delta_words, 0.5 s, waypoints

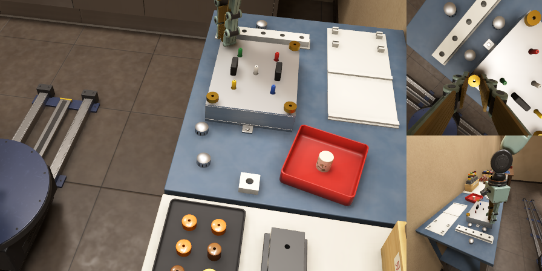R 66 705 984, 0 100 0, 41 0 -91, 25. Camera 782, 1 74 67, 100 -1 0

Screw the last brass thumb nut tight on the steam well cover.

R right 1 cw 8 open 10
